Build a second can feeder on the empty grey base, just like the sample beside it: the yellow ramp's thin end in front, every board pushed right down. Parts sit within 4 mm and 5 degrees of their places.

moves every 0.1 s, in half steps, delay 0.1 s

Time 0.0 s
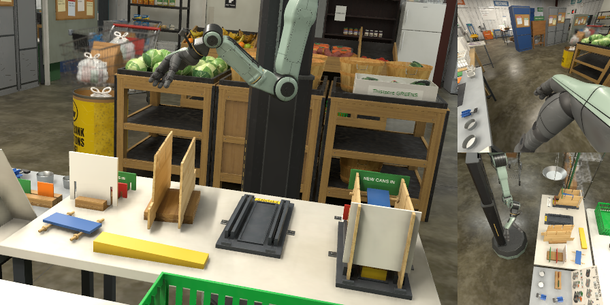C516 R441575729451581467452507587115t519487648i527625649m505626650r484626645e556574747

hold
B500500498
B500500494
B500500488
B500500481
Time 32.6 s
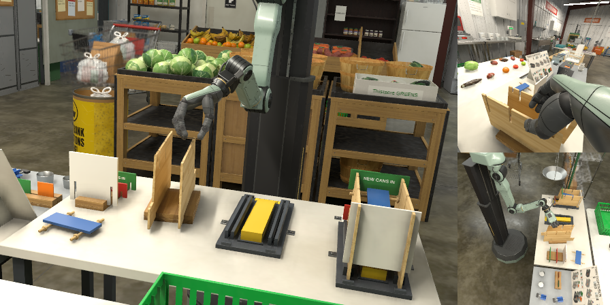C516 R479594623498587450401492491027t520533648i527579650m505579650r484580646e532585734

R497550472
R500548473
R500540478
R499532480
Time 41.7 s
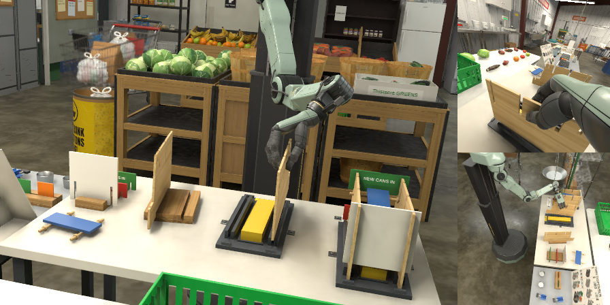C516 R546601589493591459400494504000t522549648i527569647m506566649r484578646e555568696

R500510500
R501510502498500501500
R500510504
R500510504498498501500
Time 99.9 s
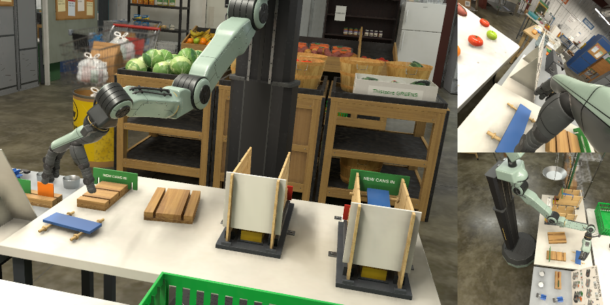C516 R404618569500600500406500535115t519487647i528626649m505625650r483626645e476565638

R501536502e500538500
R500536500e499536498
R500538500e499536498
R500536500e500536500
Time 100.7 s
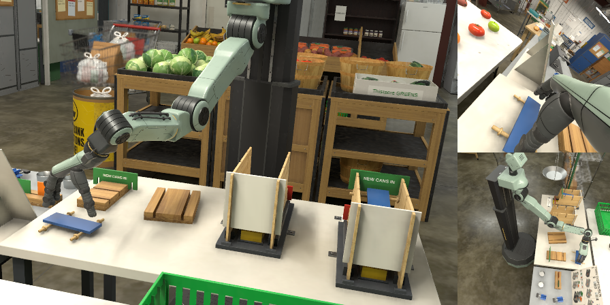C516 R404635569500600500407500535115t519487647i528626649m505625650r483626645e476582638

R500524500e499536498
R500512500e499520498
hold
hold
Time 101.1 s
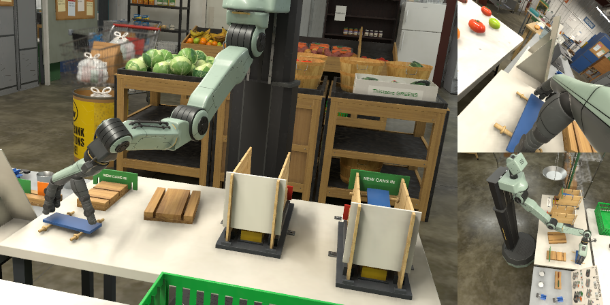C516 R404639569500600500406500535115t519487647i528626649m505625650r483626645e476589638

hold
hold
Rt500498499i500502499m500501499
Rt500490496i500511494m500507496r500503499
Rt499481490i499519489m500512492r500511494
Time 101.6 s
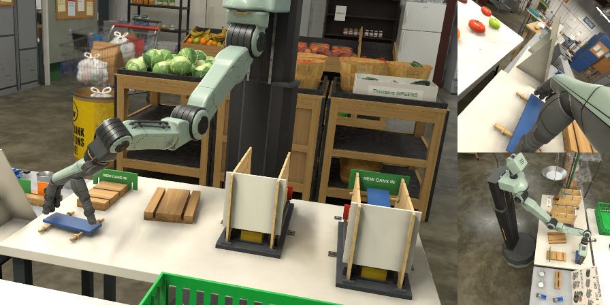C516 R404639569500600500407500535115t519486647i528627648m505626649r483626645e476589638

Rt501475483i499522483m500521485r500521486
Rt499480483i500518484m500520484r501521484
Rt500489488i500511489m500513489r500518485
Rt500496494i500506494m500510492r500511490
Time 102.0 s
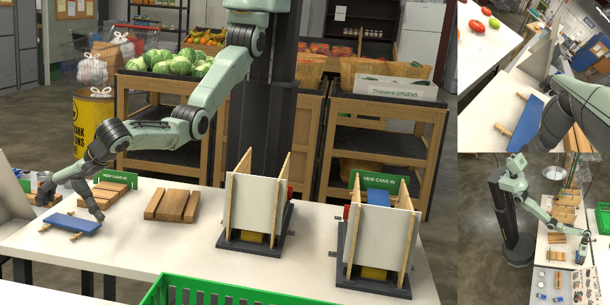C516 R404639569500600500407500535115t519459629i527651630m505649633r484648630e476589638

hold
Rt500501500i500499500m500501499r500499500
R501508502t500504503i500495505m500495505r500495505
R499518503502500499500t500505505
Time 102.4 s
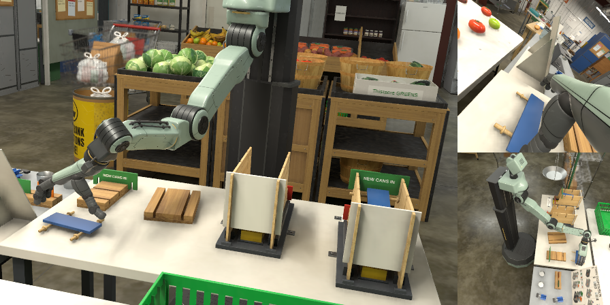C516 R404639569500600500406500535115t519458627i527654627m505654628r484655624e476589638

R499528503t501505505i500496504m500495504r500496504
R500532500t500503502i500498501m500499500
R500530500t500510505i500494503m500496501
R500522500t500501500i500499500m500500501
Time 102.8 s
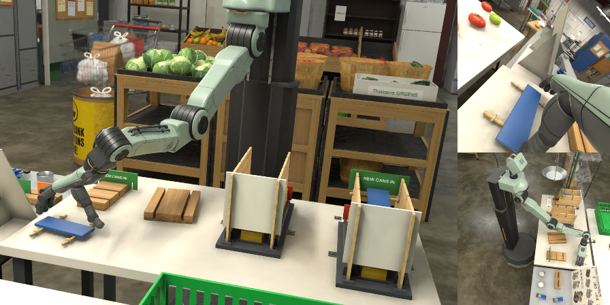C516 R404646569500600501407500535115t519463631i527649632m505649632r484650629e475589638

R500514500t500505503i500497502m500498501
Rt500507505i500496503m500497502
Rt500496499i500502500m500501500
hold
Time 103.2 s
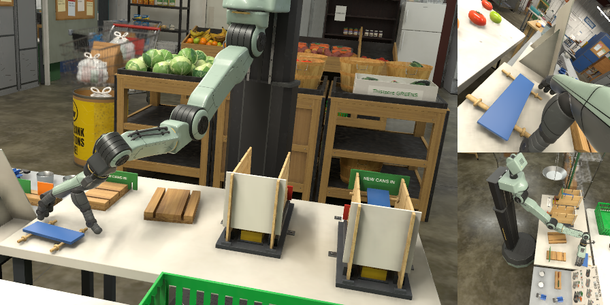C516 R404648569500600501406500535115t519471637i527644635m505646634r484650629e475589638

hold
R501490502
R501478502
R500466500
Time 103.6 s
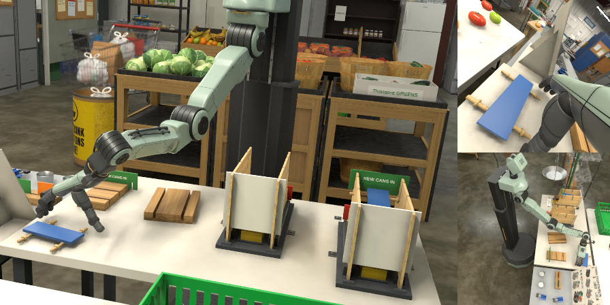C516 R404647570500600500407500536115t519463633i527648633m505649634r484650629e476589638

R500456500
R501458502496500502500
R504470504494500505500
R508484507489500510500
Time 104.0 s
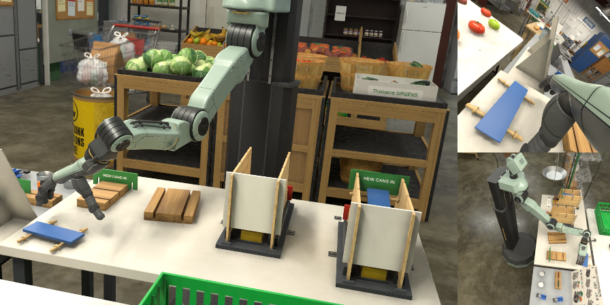C516 R404638570499600498406500535115t519463632i527648633m505649634r484650629e476590638

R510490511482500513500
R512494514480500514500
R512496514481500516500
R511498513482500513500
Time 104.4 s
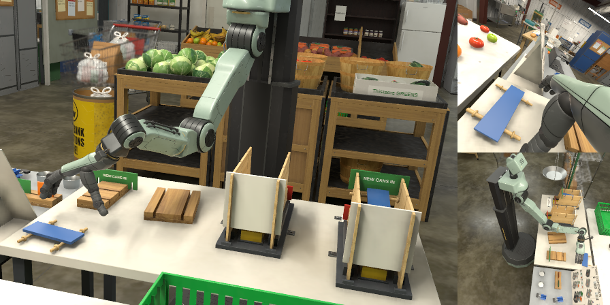C516 R406635572489598485407494536115t519463632i527648633m505649634r484650629e481600646

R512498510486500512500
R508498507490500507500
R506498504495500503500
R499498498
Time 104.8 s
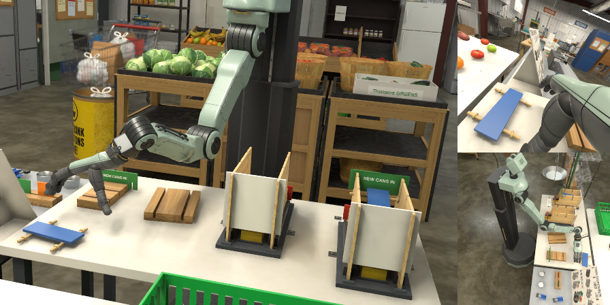C516 R407635573481595476407491536115t519463632i527648633m505649634r484650629e486608653

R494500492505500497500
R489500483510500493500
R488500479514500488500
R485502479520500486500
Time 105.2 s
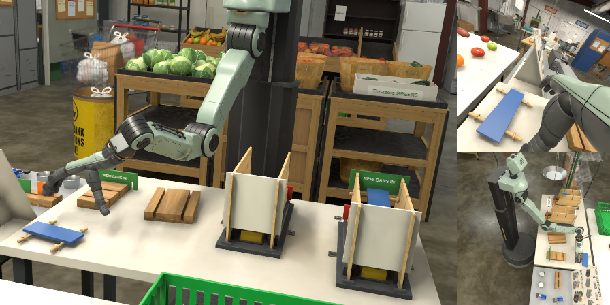C516 R406635571485597481407493536115t519463632i527648633m505649634r484650629e484605650

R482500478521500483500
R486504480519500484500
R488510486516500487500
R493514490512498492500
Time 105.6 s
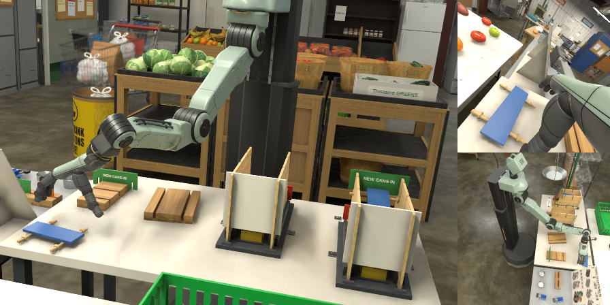C516 R403636567497600496407499535115t519463632i527648633m505649634r484650629e477591639

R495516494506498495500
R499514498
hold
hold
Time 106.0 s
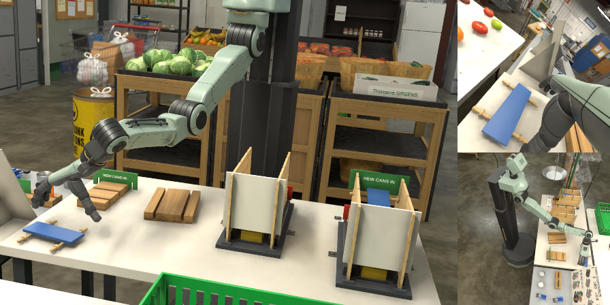C516 R403639566500600500406500535115t519463632i527648633m505649634r484650629e474584635

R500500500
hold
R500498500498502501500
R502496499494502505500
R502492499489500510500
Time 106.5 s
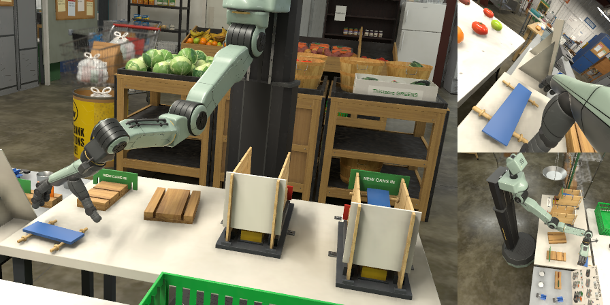C516 R403639566500600499406500535115t519463632i527648633m505649634r484650629e474585635

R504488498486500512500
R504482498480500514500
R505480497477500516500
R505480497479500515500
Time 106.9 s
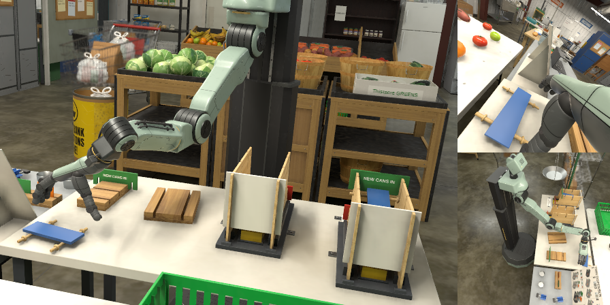C516 R403636565491599488407496536115t519463632i527648633m505649634r484650629e478594640

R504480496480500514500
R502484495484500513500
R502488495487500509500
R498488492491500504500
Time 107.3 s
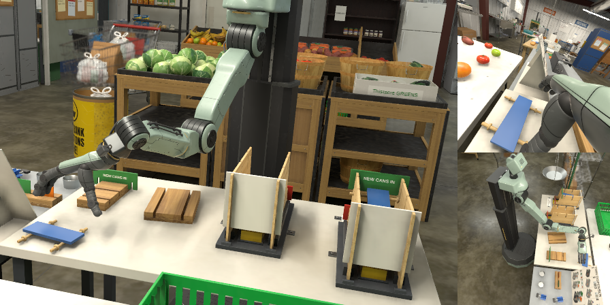C516 R403632564480594474407491537115t519463632i527648633m505649634r484650629e483601646

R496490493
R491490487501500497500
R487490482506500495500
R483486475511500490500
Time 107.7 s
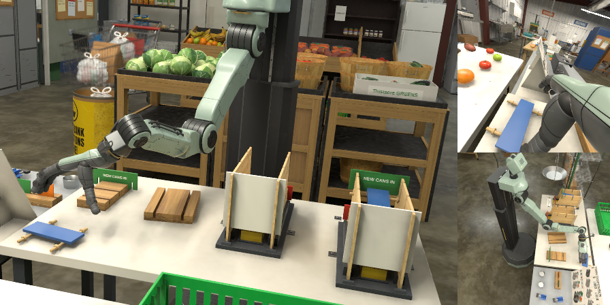C516 R402629561479593470407491537115t519463632i527648633m505649634r484650629e482601645

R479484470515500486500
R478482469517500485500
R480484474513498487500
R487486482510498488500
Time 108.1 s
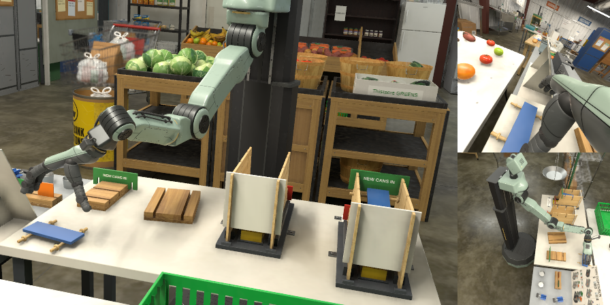C516 R398626556488597480407496536115t519463632i527648633m505649634r484650629e475585635

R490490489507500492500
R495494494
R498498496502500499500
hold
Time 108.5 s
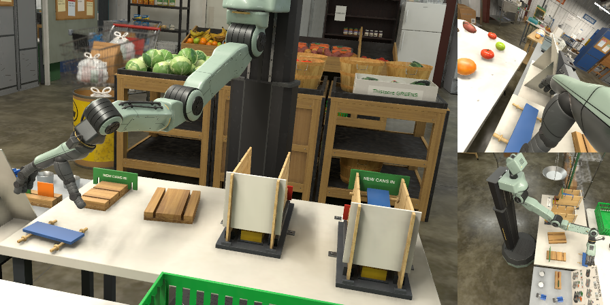C516 R396624553495599486407500536115t519463632i527648633m505649634r484650629e471572629

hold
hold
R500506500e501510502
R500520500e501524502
